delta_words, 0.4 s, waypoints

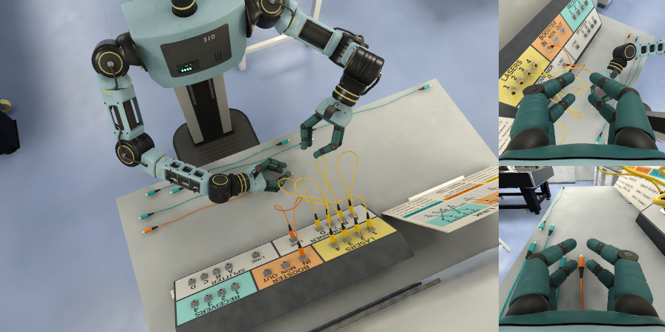R 78 1022 411, 88 33 35, 37 0 -93, 13, tips 19 -15 131, 19 15 131, -19 15 131, -19 -14 131. L 139 776 380, -44 70 -56, -79 0 62, 20, tips 19 18 131, 19 -18 131, -19 -18 131, -19 18 131. Base. Camera 1075, -3 92 39, 100 3 0

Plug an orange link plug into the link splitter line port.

R right 5 down 28 away 1 ccw 2 tipright 1 open 1t500500501i500501500m500501500r500500500 L right 0 close 1m500500500r500500500 B500500500
